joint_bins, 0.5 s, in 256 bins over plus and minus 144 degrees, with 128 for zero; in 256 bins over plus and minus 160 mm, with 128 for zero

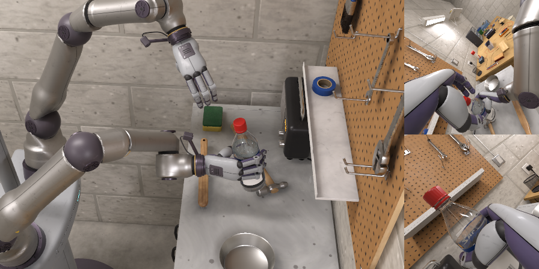R joints -33 50 89 33 -56 38, 703 57 180, 75 66 -7, 66 -73 19, 45, tips 17 14 136, 25 77 137, 5 75 137, -15 83 133. L joints -26 21 56 6 67 -51, 538 99 340, 31 -7 -95, -38 90 -19, 53, tips 17 -19 137, 26 -87 138, 6 -90 137, -16 -93 134. Camera 643 -985 1313, -6 69 -72, 100 9 0

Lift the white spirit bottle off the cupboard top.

123 128 139 122 116 134 74 128 128 128 128 128 128 128 128 128 128 128 128 128 128 128 128 128 128 158 128 128 128 128 128 128 128 128 128 128 128 128
